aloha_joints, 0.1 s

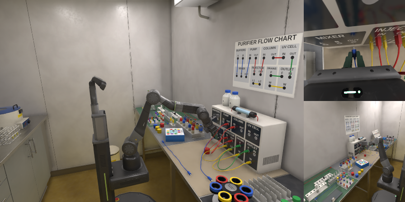R joints 18 34 66 10 52 -21, 664 -234 94, 49 -1 -87, -3 -100 0, 13. Torso joints 306. Base. Camera -112 -1289 683, 26 94 -23, 96 -28 -4
[0.318, 0.586, 1.155, 0.179, 0.911, -0.368, 0.12, 0.306, 0.000, 0.000, 0.000]

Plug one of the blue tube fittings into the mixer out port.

[0.314, 0.604, 1.125, 0.174, 0.920, -0.360, 0.00, 0.306, 0.000, 0.000, 0.000]
